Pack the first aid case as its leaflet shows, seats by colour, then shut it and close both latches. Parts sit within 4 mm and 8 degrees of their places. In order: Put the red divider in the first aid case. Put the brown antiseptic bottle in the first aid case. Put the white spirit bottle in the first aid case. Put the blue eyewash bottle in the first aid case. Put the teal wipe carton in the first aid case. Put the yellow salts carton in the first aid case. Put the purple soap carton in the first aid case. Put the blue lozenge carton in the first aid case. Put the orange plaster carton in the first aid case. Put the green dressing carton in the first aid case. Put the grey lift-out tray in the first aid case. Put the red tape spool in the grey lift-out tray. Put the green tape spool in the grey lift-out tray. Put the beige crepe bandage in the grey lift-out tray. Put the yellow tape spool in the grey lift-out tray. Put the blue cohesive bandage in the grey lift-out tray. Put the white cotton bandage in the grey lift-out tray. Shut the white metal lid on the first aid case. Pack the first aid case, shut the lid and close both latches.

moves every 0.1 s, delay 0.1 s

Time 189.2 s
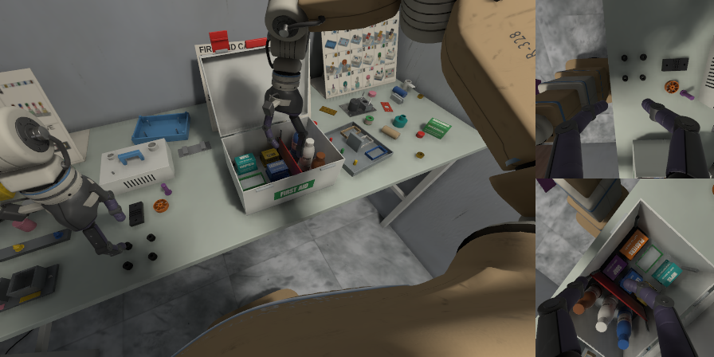C552 R510598353494598481410503543051t500437646i500506645e552512327 L428599293500600500461500592049t500533646i500468646e396503256

R518499504504482502500
R518499504504482502500e513501502
R518499505504482502500e511501502
R518500505504482501500e509500501
R518499505504481501500e509501501
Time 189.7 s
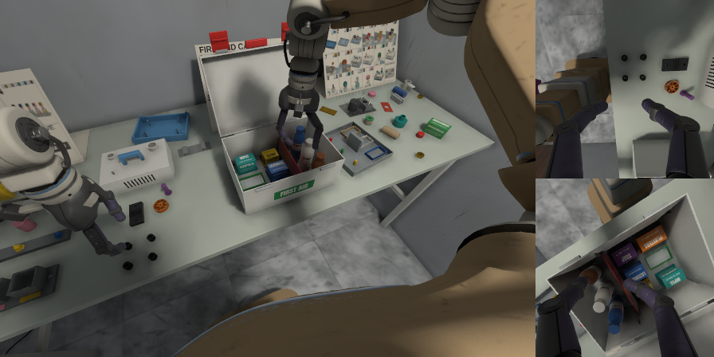C552 R519598357496599487401497511051t500437646i500506645e560511327 L428599293500600500461500592049t500533646i500468646e396503256

R519500504503481501500e510502501
R518499505503482501500
R518499505504482501500
R518499505504481500500e510502501
R518500505504481500500
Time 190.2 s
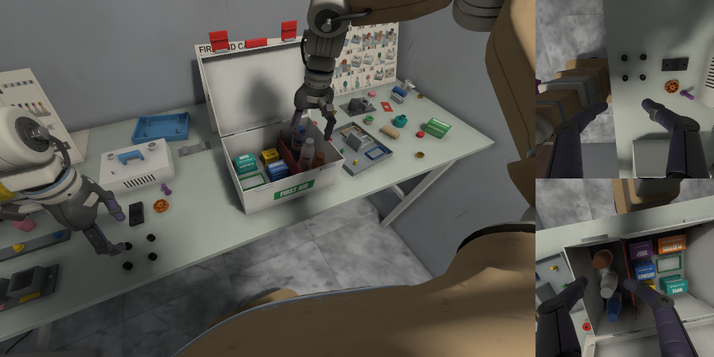C552 R529598360497600492403496476051t500437646i500506645e567510327 L428599293500600500461500592049t500533646i500468646e396503256

R517500505503482500500
R518499505503482500500e509502500
R518499504503481500500e510503500
R518499504503481499500
R518499505503481499500
